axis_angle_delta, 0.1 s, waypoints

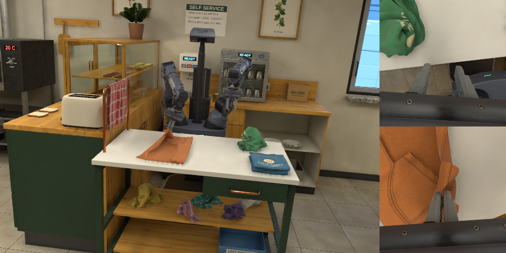R 510 -111 876, -7 -29 -96, -6 -96 29, 3. L 363 258 1010, 0 0 -100, -18 -98 0, 40. Base. Camera 2495 270 1452, -96 -12 -27, -14 99 6

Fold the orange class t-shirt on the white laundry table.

right position: 0.0 2.8 -1.4; rotation: -0.46 -0.09 -0.89 8.0; gripper: 0.0
left position: 0.0 -0.1 0.0
base: 0.0 0.0 0.0
